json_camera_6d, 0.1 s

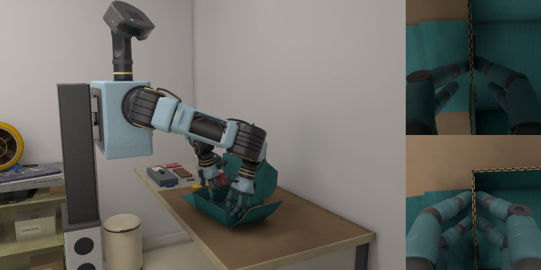R 117 281 1203, -27 96 1, -49 -15 86, 0, tips 19 -6 131, 19 8 131, -19 8 130, -19 -6 130. L 47 249 1429, 20 94 27, 48 15 -87, 0, tips 19 4 129, 19 -8 126, -19 -28 131, -19 28 131. Base. Camera 541, -1 -98 -17
{"right": {"position": [0.117, 0.281, 1.203], "rotation": [-0.828, -0.231, -0.510, -0.488, -0.149, 0.860], "gripper": 0.000, "thumb": [0.019, -0.006, 0.131], "index": [0.019, 0.008, 0.131], "middle": [-0.019, 0.008, 0.130], "ring": [-0.019, -0.006, 0.130]}, "left": {"position": [0.047, 0.249, 1.429], "rotation": [0.855, -0.301, 0.423, 0.480, 0.145, -0.865], "gripper": 0.000, "thumb": [0.019, 0.004, 0.129], "index": [0.019, -0.008, 0.126], "middle": [-0.019, -0.028, 0.131], "ring": [-0.019, 0.028, 0.131]}, "base": [0.000, 0.000, 0.000]}

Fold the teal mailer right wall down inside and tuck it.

{"right": {"position": [0.122, 0.290, 1.208], "rotation": [-0.820, -0.265, -0.507, -0.487, -0.142, 0.862], "gripper": 0.000, "thumb": [0.019, 0.004, 0.126], "index": [0.019, -0.007, 0.124], "middle": [-0.019, -0.005, 0.125], "ring": [-0.019, 0.007, 0.124]}, "left": {"position": [0.047, 0.250, 1.429], "rotation": [0.855, -0.299, 0.424, 0.480, 0.146, -0.865], "gripper": 0.000, "thumb": [0.019, -0.019, 0.114], "index": [0.019, 0.010, 0.117], "middle": [-0.019, -0.028, 0.131], "ring": [-0.019, 0.028, 0.131]}, "base": [0.000, 0.000, 0.000]}
